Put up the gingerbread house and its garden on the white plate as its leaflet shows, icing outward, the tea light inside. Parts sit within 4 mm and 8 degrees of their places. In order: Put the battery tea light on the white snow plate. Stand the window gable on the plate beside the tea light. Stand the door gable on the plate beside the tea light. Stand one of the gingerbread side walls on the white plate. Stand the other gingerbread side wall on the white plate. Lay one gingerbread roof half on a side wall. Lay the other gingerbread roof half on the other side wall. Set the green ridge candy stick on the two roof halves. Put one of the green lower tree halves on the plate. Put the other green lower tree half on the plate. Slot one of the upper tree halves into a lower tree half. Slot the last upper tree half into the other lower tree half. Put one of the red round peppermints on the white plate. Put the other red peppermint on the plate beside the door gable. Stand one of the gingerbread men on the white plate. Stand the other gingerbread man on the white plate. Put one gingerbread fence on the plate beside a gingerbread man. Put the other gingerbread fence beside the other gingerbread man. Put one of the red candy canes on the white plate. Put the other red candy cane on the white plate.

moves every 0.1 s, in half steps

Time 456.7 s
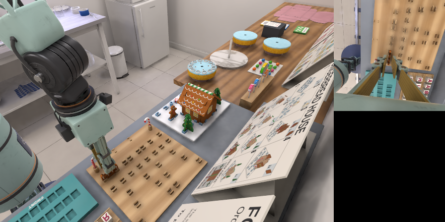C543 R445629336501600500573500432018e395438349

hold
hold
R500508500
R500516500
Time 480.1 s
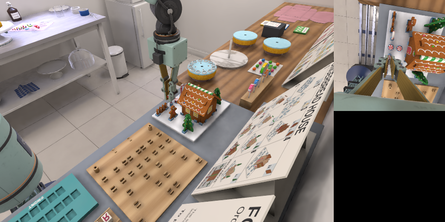C543 R494629416499600499575500434015e419457398

hold
hold
hold
R500490500
R500474500
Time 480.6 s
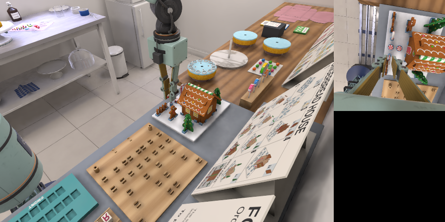C543 R494628416499600499575500434018e418457398

R500450500
R500428500
R501408502
R499398503
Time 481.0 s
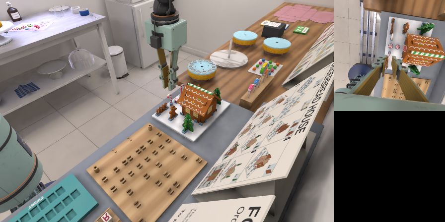C543 R494615416500600499575499434018e411450396

R493394508
R485396514499500503540
R481406516499500503540
R485420514499500503540
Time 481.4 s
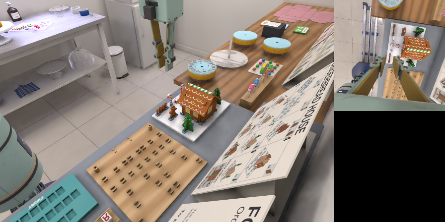C543 R492593419500600499575499433027e398441394

R492444506499500503540
R499468503501500502540
R500488500501500502539
hold
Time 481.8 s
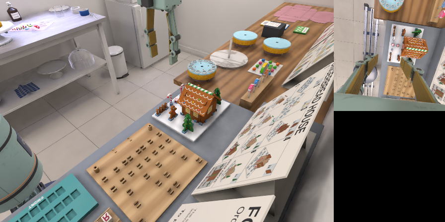C543 R490584420500600499575499433092e394438394

hold
hold
hold
hold
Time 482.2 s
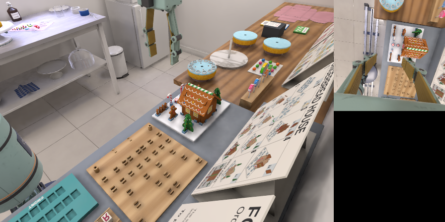C543 R491584420499600499575500433095e394438394

hold
hold
hold
hold
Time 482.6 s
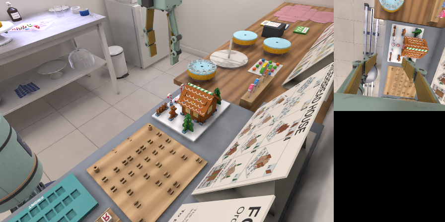C543 R491584420499600499575500433095e394438394

done
